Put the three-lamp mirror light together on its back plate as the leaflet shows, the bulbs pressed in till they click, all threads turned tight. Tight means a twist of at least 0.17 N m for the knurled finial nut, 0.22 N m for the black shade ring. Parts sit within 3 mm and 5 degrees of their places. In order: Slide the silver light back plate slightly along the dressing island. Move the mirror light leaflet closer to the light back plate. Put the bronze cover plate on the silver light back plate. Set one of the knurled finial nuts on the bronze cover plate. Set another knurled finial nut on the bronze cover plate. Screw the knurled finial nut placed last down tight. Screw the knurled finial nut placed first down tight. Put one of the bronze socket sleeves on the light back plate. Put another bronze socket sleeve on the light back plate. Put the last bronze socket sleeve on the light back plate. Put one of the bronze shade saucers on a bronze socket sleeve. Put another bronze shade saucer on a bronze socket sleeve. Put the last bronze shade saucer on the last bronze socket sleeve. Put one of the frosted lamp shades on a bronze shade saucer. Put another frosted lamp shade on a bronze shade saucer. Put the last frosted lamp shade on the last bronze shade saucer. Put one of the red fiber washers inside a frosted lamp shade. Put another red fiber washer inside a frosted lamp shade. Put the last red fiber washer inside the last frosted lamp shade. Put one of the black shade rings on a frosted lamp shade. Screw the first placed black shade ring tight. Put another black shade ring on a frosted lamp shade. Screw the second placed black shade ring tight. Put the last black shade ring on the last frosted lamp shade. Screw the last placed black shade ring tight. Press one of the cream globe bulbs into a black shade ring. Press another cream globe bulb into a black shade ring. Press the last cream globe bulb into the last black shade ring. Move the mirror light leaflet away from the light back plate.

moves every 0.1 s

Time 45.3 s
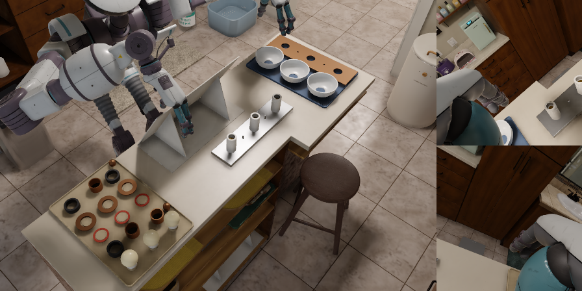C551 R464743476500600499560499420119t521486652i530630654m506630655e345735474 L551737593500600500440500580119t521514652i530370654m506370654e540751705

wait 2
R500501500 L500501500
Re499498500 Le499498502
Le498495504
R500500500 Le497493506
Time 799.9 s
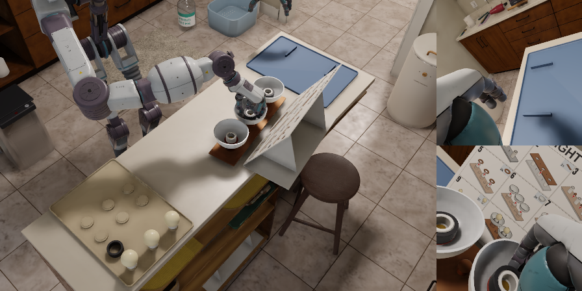C551 R530791528500600501590500457027t521525653i522591655m509554580e396745498 L555767657500600500401500515119t522522648i530362649m506362650e483718768

R501499502499552501500
R501500501499556501500t501505499i501493499e542504530
R501499501498558501500t500502500i500499500m500499501
R501499501498552502500t501500500i500501500
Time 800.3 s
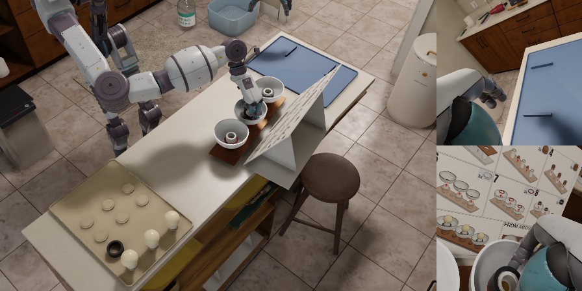C551 R530791528501600502533501406029t520523653i522592655m509554580e410748509 L555767657500600500401500515119t522522648i530362649m506362650e483718768

R501499502498531502500t501500500
R501499501498505501500i500501500e508496504
R500500499498475501500t501499500
R498501499500454500500t500496500i500503500e464491467
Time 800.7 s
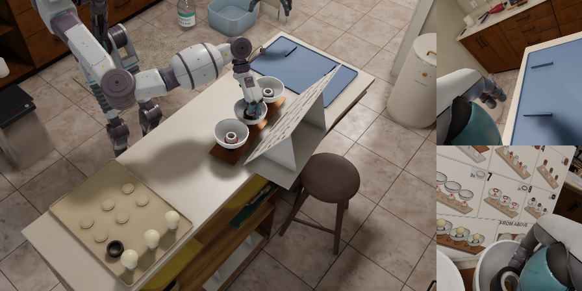C551 R531791528499600500539500408030t521523653i522594655m509554580e414748512 L555767657500600500401500515119t522522648i530362649m506362650e483718768

R497500499500444500500
R498499500501443499500t500498500m500500504e456492467
R499500501502447499500m500500508e464488472
R500499500502451499500m500500508e472485478
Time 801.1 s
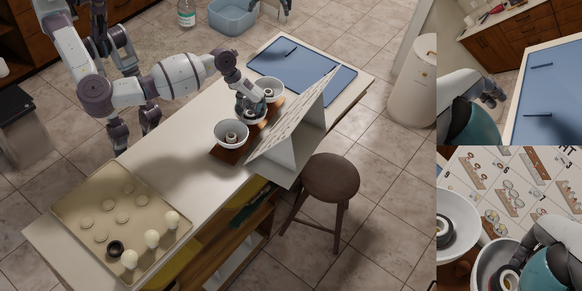C551 R530791528499600498592501461034t521520653i521596655m509553586e399743499 L555767657500600500401500515119t522522648i530362649m506362650e483718768

R500499499502456498500m500501506
R500499499503460498500i500499500m500501504
R500499499503462499500m500501503
R500498499502462499500
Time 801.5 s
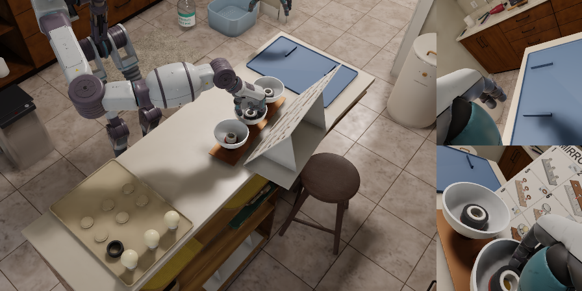C551 R530791528500600499598501518034t521520653i521596655m509554591e394740496 L555767657500600500401500515119t522522648i530362649m506362650e483718768

R501499500502463499500m500500501e509499505
R501500500501463500500m500500501e515497508
R501499499501462500500
R501500500501459500500
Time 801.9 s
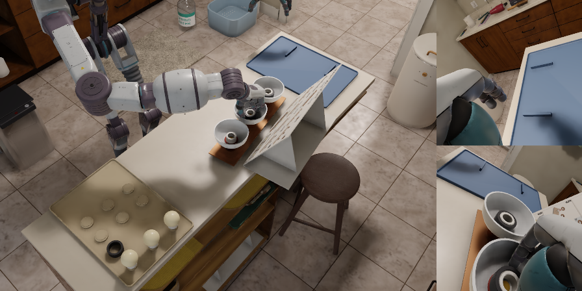C551 R530791528500600499580501560034t521520653i521596655m509554592e399740499 L555767657500600500401500515119t522522648i530362649m506362650e483718768

R501500500501457500500t500501500i500498500e537499524
R501499501501454501500t500505500i500495500
R501499501500451501500i501494500
R501500502500474501500t500505500i500498500
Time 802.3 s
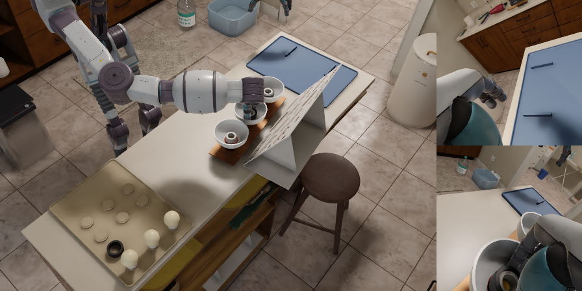C551 R530791528501600500528500596030t522523653i522593655m509554592e416739510 L555767657500600500401500515119t522522648i530362649m506362650e483718768

R500500501500513501500t500501500i500497500e488500490
R498500500500540502500t500505499i501495499m500500499e459501467
R497499499501546500500t501509498i501491498m500499496
R498499500501544499500t502510499i502490498e459496471
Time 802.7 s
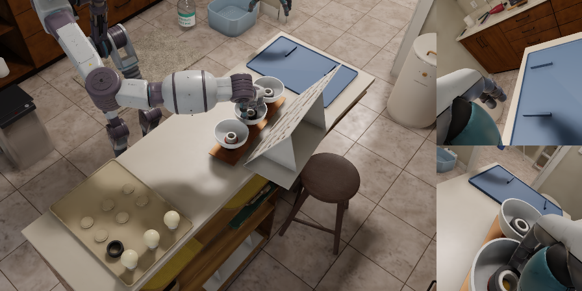C551 R530792528499600500566501575028t520525653i522592655m509554590e407738503 L554767657500600500401500515119t522522648i530362649m506362650e483718768

R499499501500541499500t502508499i501489498m500500496
R500499502500539499500m500500496
R499499502501537499500t502507499m500500496e480497488
R499499501501536499500t503508499m500500496e485515495
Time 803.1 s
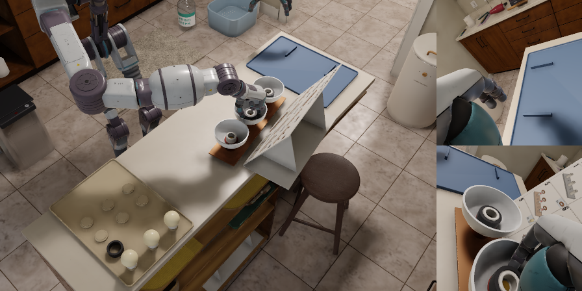C551 R530792528499600500593501535028t520524653i522591654m509554585e396735496 L555767657500600500401500515119t522522648i530362649m506362650e483718768

R499499501500537499500e491523501
R499499501499539499500m500500496
R500499502499541500500
R500499502499543500500
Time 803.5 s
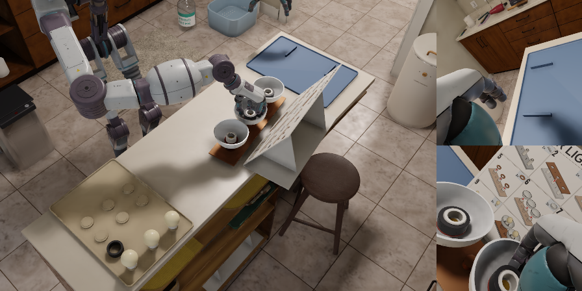C551 R530792528499600501598501482028t521525653i522592655m509554581e394741496 L555767657500600500401500515119t522522648i530362649m506362650e483718768

R500499502499546500500m500501498
R501499501499551500500e531506520
R501499501499555501500t501505499i501492499
R501499501498558501500t500502500i500498500m500500501e547505535
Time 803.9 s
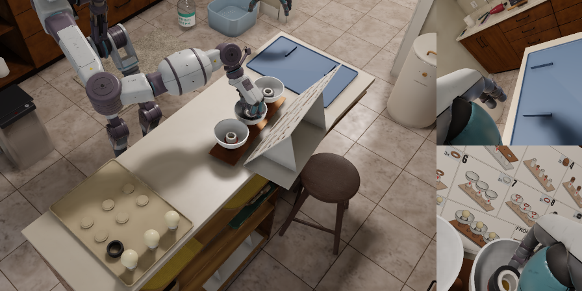C551 R530792527501600502555501416029t521524653i522591654m509555579e405745504 L555767657500600500401500515119t522522648i530362649m506362650e483718768

R502499502498555501500t500501500i500501500m500499501
R501498502497535502500t500501500
R500499501498514502500t501500500i500501500
Ri500501500
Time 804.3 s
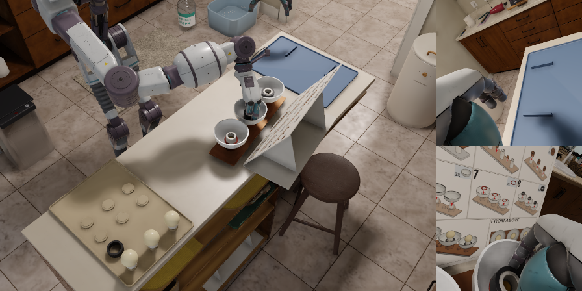C551 R530791528500600501516500401030t521523653i522594655m509554580e417747514 L555767657500600500401500515119t522522648i530362649m506362650e483718768

Rt501497500i500502500
hold
Rt500498500
R501501501500489500500m500500504
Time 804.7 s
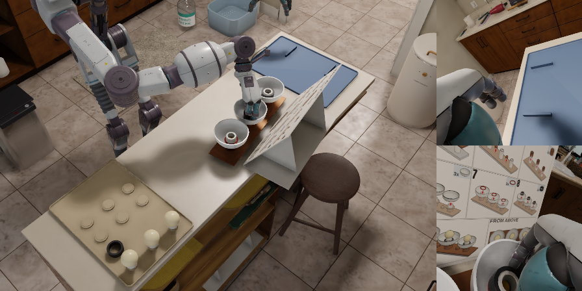C551 R530791528500600500517500401034t521521653i522595655m509554580e418746514 L555767657500600500401500515119t522522648i530362649m506362650e483718768

R501501500500468500500m500500508e475493476
R499501499500452500500
R497500499501445499500m500500505e456491464
R498500500502446499500m500500503
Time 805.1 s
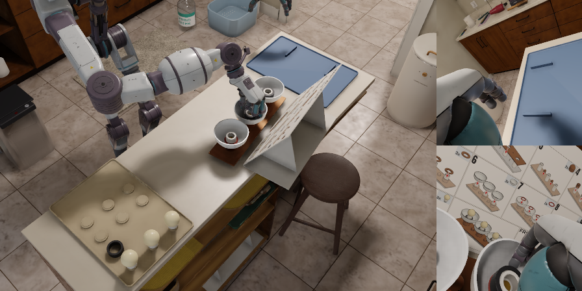C551 R530792528499600499567500426033t522521653i522595655m509554588e405743504 L555767657500600500401500515119t522522648i530362649m506362650e483718768

R499499500502449499500e464490475
R500500501502452499500m500500502e473485480
R500499500502456498500
R500499499503460498500m500500502
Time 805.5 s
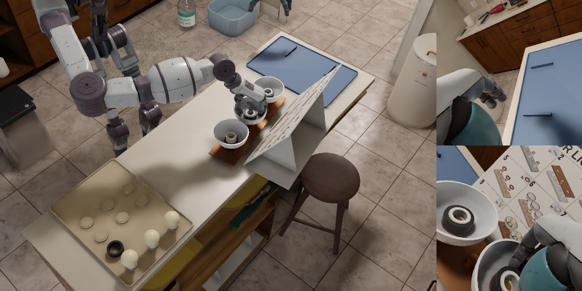C551 R530792529499600498600501492034t521520653i522595655m509554591e395738496 L555767657500600500401500515119t522522648i530362649m506362650e483718768

R499499498503462499500
R500499498502463499500
R501500500501463499500m500501501
R501500500501462500500e516505511
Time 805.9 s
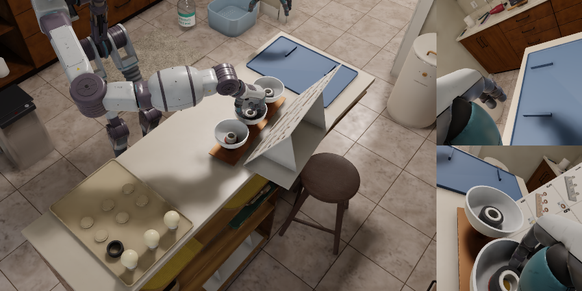C551 R530791528500600499590500544034t521520653i522596655m509554592e395739496 L555767657500600500401500515119t522522648i530362649m506362650e483718768

R501500500501461500500
R501499500501460500500
R500501501501457501500t500504500i500496500
R500500500501453501500t500505500i500495500e547492531
